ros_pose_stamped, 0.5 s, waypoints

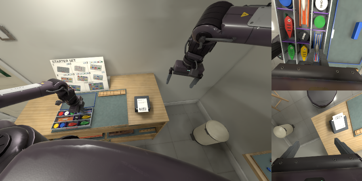R 496 -127 1187, 0 0 -100, 0 100 0, 110. L 332 483 897, 0 0 -100, 94 34 0, 15. Base. Camera 128 20 1553, 59 14 -80, 23 -97 0
right_pose: {position: {x: 0.4961, y: -0.1271, z: 1.1872}, orientation: {x: 0.000, y: -1.000, z: 0.001, w: 0.001}}
right_gripper: {position: 0.1100}
left_pose: {position: {x: 0.3324, y: 0.4826, z: 0.8971}, orientation: {x: -0.573, y: -0.819, z: 0.001, w: 0.000}}
left_gripper: {position: 0.0147}
base: {forward: 0.0000, left: 0.0000, turn_left: 0.000}

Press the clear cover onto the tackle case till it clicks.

right_pose: {position: {x: 0.4959, y: -0.1273, z: 1.1874}, orientation: {x: 0.000, y: -1.000, z: 0.000, w: 0.001}}
left_pose: {position: {x: 0.3532, y: 0.5081, z: 0.9189}, orientation: {x: -0.409, y: -0.913, z: 0.002, w: -0.001}}
left_gripper: {position: 0.0547}
